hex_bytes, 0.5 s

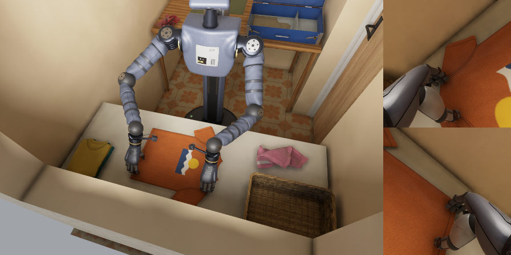R -338 1092 514, 0 100 0, -27 0 -96, 70, tips 15 5 124, 21 89 125, 4 89 125, -12 90 122, -28 92 108. L 9 1091 415, 0 100 0, 28 0 96, 70, tips 15 -4 124, 21 -89 125, 4 -89 125, -12 -90 121, -27 -91 108. Base. Camera 1110, -5 82 56, 100 6 0

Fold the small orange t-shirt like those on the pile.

8007FE8498008008004478008008008008008008008147FF8008008008008008008017FC849800800800433800800800800800800800800800800800800800800800800800800
